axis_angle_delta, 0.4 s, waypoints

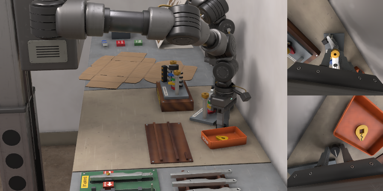R 610 -113 15, 0 0 -100, -58 -82 0, 35. L 628 58 113, 0 0 -100, 65 -76 0, 25. Base. Camera 269 -1597 730, 4 93 -37, 100 -5 -2

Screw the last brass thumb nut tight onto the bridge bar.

right position: 0.0 0.0 0.0; rotation: 0.24 -0.63 0.74 0.7; gripper: 0.0
left position: 0.0 0.0 -0.1; rotation: 0.13 0.33 0.94 0.2; gripper: 3.6
base: 0.0 0.0 0.0
